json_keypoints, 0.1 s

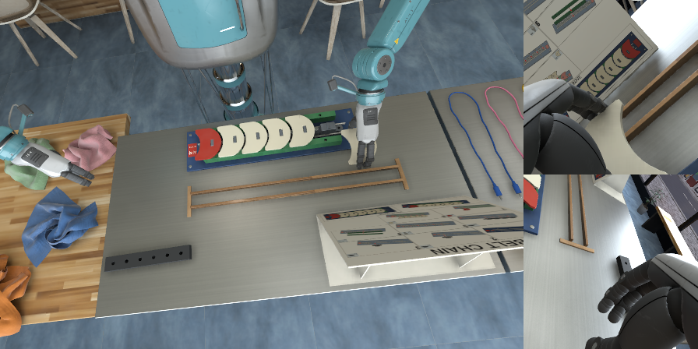R 446 -397 153, 0 0 -100, 59 81 0, 27, tips 15 26 124, 23 68 125, 6 68 125. L 434 364 78, 0 0 -100, -100 0 0, 96, tips 15 14 122, 22 -110 122, 4 -108 124. Base. Camera 751 121 736, -38 -5 -93, 11 99 -10
{"right": {"points": [446.4, -396.6, 273.0, 432.0, -415.7, 153.0, 459.8, -377.4, 152.9], "thumb": [15.0, 25.6, 124.4], "index": [23.4, 68.3, 125.0], "middle": [6.4, 67.6, 125.0]}, "left": {"points": [433.4, 363.5, 197.9, 375.7, 364.0, 77.8, 491.7, 363.7, 78.0], "thumb": [15.3, 14.3, 121.7], "index": [21.6, -110.5, 122.3], "middle": [4.1, -107.9, 124.4]}, "base": [0.0, 0.0, 0.000]}

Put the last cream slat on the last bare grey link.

{"right": {"points": [446.4, -396.6, 273.0, 431.8, -416.0, 153.0, 459.9, -377.3, 152.9], "thumb": [15.2, 25.0, 124.4], "index": [23.4, 68.4, 125.0], "middle": [6.4, 67.5, 125.0]}, "left": {"points": [391.9, 330.9, 196.9, 334.8, 331.1, 77.0, 448.4, 330.6, 76.8], "thumb": [15.1, 5.5, 123.7], "index": [21.1, -100.0, 125.9], "middle": [4.2, -103.5, 125.1]}, "base": [-0.1, 0.2, 0.000]}
